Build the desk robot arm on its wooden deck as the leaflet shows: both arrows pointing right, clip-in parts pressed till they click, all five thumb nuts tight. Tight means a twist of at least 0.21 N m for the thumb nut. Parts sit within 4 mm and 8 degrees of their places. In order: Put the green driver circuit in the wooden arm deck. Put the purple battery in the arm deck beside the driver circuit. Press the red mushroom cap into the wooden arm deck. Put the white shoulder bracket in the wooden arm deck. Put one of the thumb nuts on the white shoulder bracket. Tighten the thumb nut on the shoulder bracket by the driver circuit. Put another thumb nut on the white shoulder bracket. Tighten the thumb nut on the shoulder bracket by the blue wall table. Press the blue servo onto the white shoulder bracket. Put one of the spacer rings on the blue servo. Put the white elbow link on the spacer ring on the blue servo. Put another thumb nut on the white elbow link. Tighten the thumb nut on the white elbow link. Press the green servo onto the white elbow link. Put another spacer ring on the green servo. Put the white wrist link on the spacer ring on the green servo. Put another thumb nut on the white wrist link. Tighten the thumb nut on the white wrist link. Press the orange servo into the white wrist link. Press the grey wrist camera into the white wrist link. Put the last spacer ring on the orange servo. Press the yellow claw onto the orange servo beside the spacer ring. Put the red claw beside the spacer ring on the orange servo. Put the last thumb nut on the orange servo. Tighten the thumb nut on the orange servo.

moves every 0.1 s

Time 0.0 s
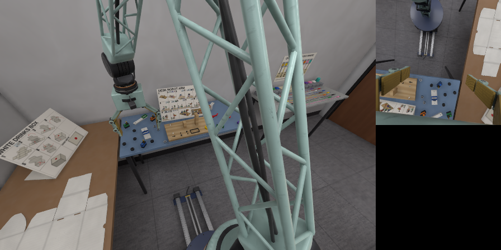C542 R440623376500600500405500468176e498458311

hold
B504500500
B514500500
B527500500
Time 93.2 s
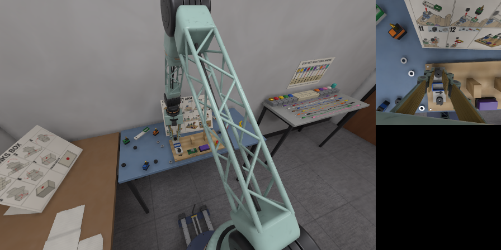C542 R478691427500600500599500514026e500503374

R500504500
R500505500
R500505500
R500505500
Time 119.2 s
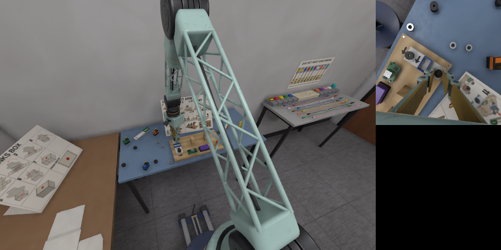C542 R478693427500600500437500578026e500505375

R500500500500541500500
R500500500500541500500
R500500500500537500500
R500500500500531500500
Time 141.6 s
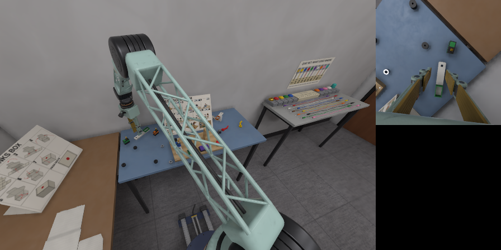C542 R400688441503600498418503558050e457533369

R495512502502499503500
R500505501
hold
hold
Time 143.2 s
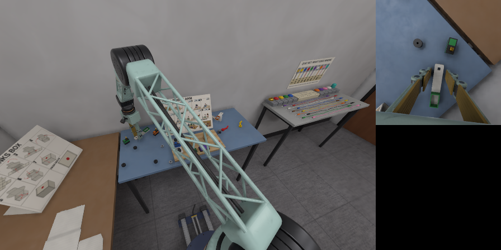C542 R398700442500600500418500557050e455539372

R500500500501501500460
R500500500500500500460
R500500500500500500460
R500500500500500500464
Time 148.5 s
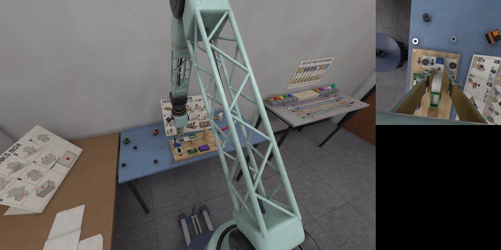C542 R489682416500600500469500595030e507492367

hold
hold
hold
hold
hold
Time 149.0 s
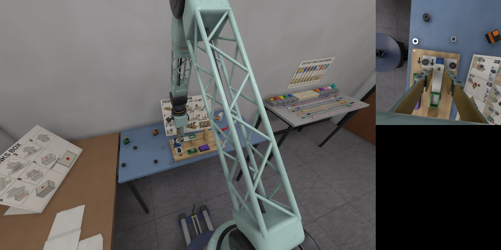C542 R489682416500600500469500595039e507492367

R500491500
R498483499500498500508
R487478493500493500500
R472482488500486500500
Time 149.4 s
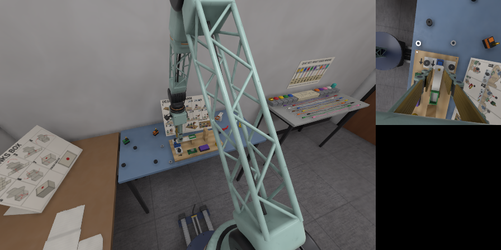C542 R485675414500600500462500593043e507488362

R459490483500476499500
R452499480500467499500
R451507479499463500500
R453508480499461501500
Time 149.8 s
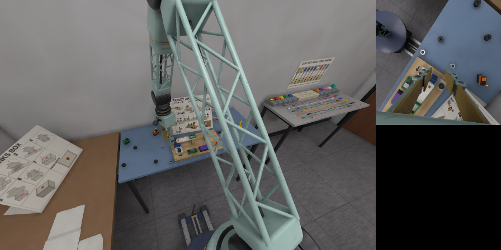C542 R466675406501600500423501564047e495487356

R456507481499460501500
R457507482500459501500
R458506483500459502500
R460507483499459502500
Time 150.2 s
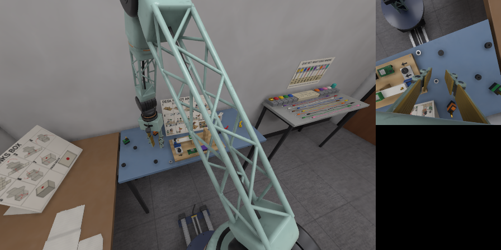C542 R447678398501600501400501508047e482490351

R461507483499459501500
R460507483499459501500
R460506483499459501500
R461506483499460501500
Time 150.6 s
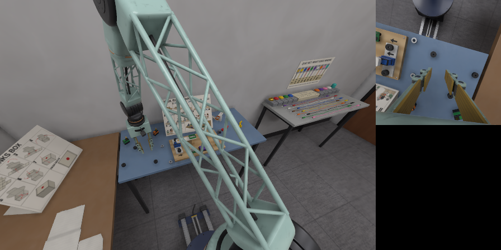C542 R431680391502600500414502449047e470493346

R460507483500460502500
R458507483500460502500
R457507481499460501500
R455508481499461501500
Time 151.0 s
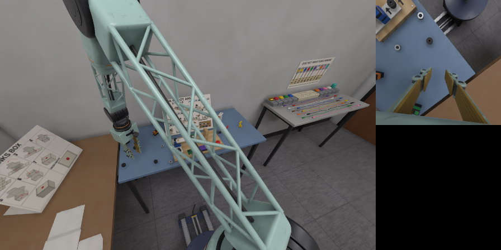C542 R413683383502600500458501409047e459498341

R454510480500463501500
R454512480500467502500
R461517483500475502500
R473520489500483502500
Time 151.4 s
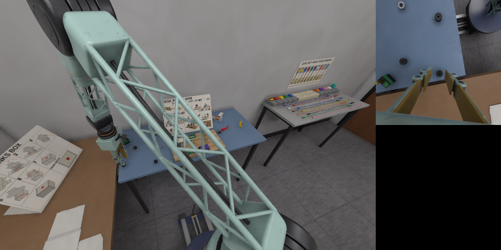C542 R395689375502600501501501400047e446505335

R486517494499491502500
R495511498
hold
R501502500
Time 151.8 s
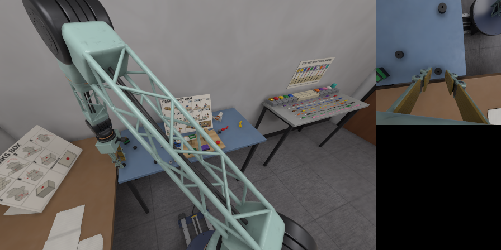C542 R393694374500600500506500400047e443509336

hold
hold
R501503501
R501506501
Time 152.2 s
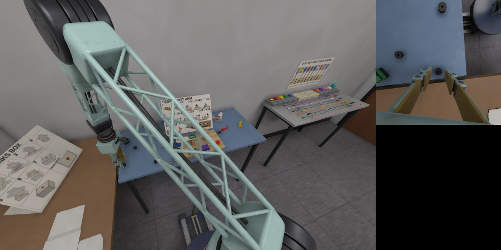C542 R393694374500600500506500400047e443510336

R500511500
R500513500
R500511500501500500500
R500507501
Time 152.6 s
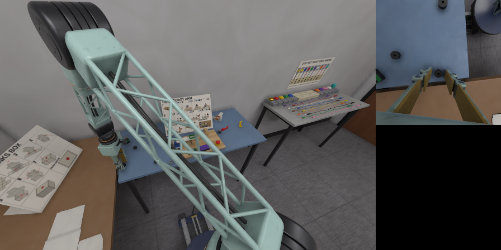C542 R393699374500600500506500400047e441513337

hold
hold
hold
R500500499500500500460
R500500500500500500460
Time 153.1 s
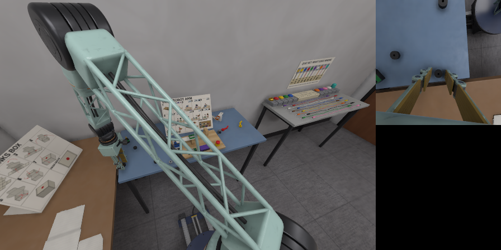C542 R393700374500600500506500400047e441513337

R500500500500500500460
R500500500500500500460
R500500500500500500467
hold
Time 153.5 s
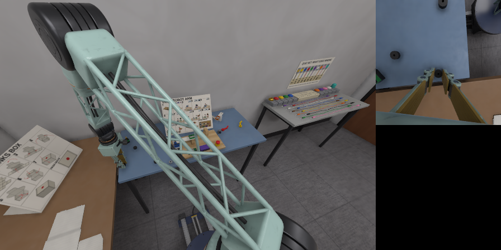C542 R393700374500600500506501400026e441513337

hold
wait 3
R502492500
R505483502500498500500
R518477507500493500500
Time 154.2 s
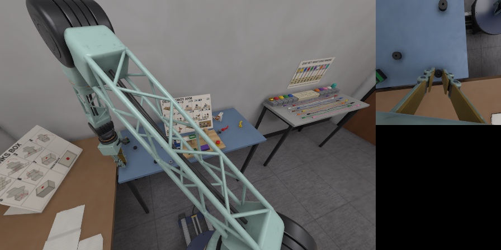C542 R394696375500600501507501400026e443511337

R531477514499488500500
R543481518499483500500
R547483521499480499500
R547487521500477498500
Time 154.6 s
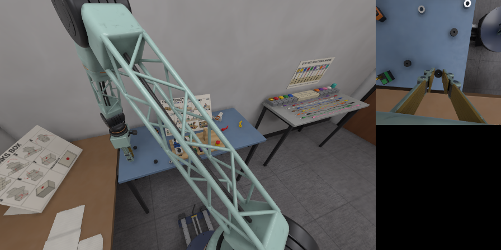C542 R410688382498600500530501405026e455501341

R546488521500476498500
R545489520500475498500
R544489519500474498500
R543489518501473498500
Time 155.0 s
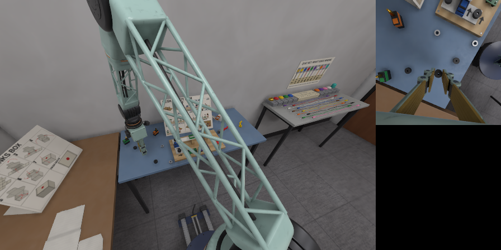C542 R429683390498600500563501422026e469495347

R543489519501473498500
R543489518500474498500
R543490519500474498500
R543489519500474499500
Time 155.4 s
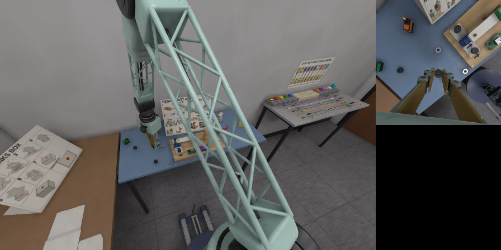C542 R448678398499600500588501453026e482490351

R544488519501475499500
R545489520501476498500
R545488520500476498500
R547489521500478498500
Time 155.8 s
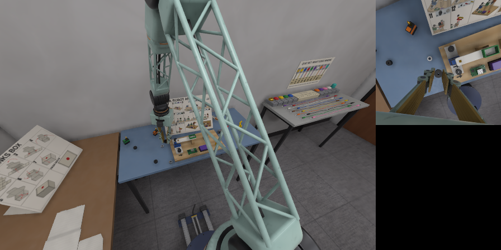C542 R467673407499600500599501488026e495486355

R547492520500480499500
R540501517501485499500
R531509514501489498500
R517511508
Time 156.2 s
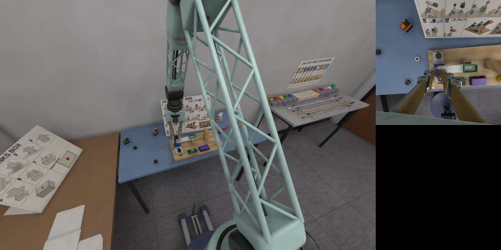C542 R483673414498600500599502512026e507485360

R506509503
R500505500
hold
R499500499500500500500
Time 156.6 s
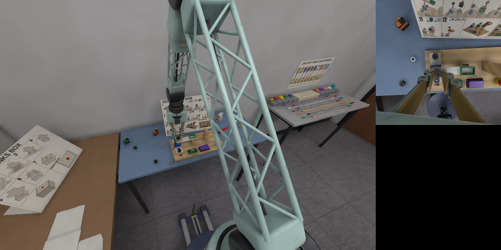C542 R485675415500600500599500513026e506487362

hold
hold
hold
R500501501
R500503501
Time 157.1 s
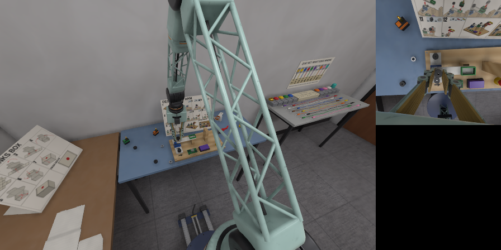C542 R485675415500600500599500514026e506487362

R500504501
R500505500
R500505500
R499505500
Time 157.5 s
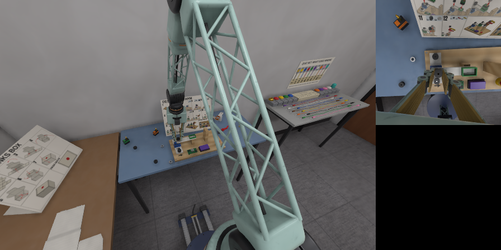C542 R485677415500600500599500514026e506489363

R500505500
R500505500
R500504500
hold
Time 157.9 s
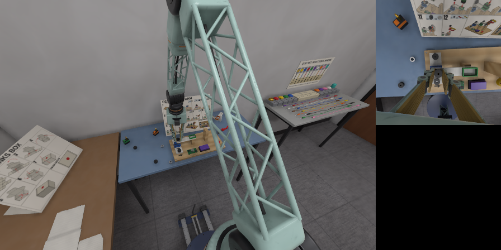C542 R485678415500600500599500514026e505489364

hold
R500503501500517500500
R500503501500534500500
R500502501500541500500
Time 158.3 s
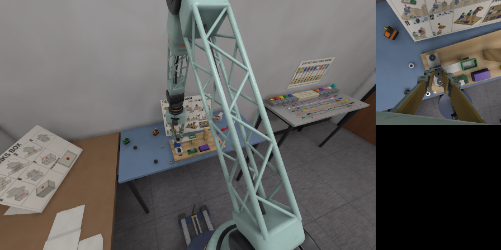C542 R485678415500600500598500482026e505490364

R500502501500542500500
R500502501500542500500
R500502501501542500500
R500502501500542500500
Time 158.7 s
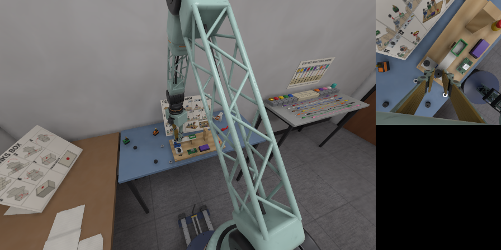C542 R485678415500600500569500428026e505489364

R500502501500542500500
R501502501500543500500
R500502501501543500500
R500502501500542500500
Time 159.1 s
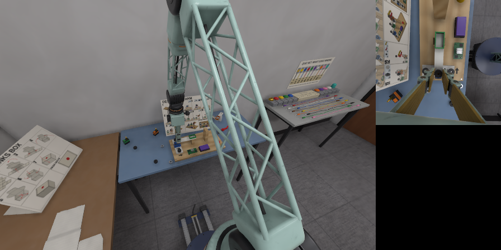C542 R485678415500600500514500401026e505489364

R500502501500541500500
R501502501500542500500
R501502501501542500500
R501502501501542500500
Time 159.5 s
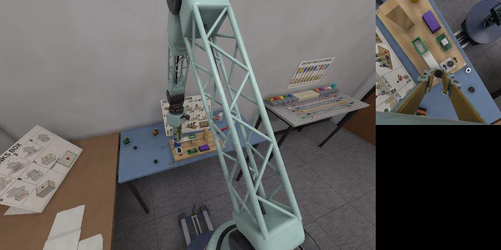C542 R485678415500600500454500411026e506489364

R501502500500542500500
R501502500500542500500
R501502500500542500500
R501502500500542500500
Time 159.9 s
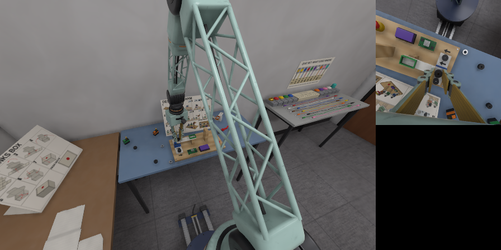C542 R485678415500600500411500455026e506489364

R501502500500542500500
R501502500500542500500
R501502500500542500500
R501502500500542500500
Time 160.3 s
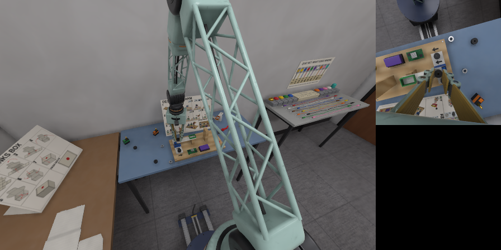C542 R485678415500600500401500515026e506489364

R501502500500542500500
R501502500500542500500
R500502500500542500500
R500502500500542500500
